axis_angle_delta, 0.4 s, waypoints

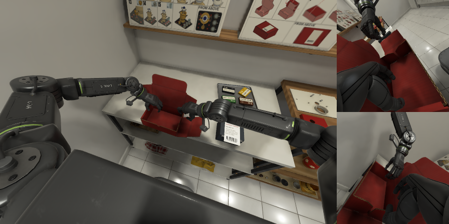R 460 50 911, 10 21 -97, 30 93 23, 16, tips 14 20 91, 14 59 92, 5 37 62, -8 33 55, -18 33 50. L 478 228 864, 1 1 -100, -22 98 1, 45, tips 13 -12 104, 18 -69 105, 3 -70 105, -10 -71 102, -23 -71 92. Base. Head 18 55. Camera 124 23 1419, 54 18 -82, 31 -95 0

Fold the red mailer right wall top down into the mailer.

right position: -0.1 0.0 0.0; gripper: 1.5; thumb: 0.0 0.0 0.0; index: 0.0 0.0 0.1; middle: 0.0 0.0 0.0; ring: 0.0 0.0 0.0; little: 0.1 0.0 -0.1
left position: -0.9 -1.3 -2.8; rotation: -0.92 -0.07 0.38 2.7; gripper: 4.9; thumb: 0.0 0.3 0.0; index: 0.0 -0.1 0.0; middle: 0.0 0.0 0.0; ring: 0.0 0.0 0.0; little: 0.0 0.0 0.0
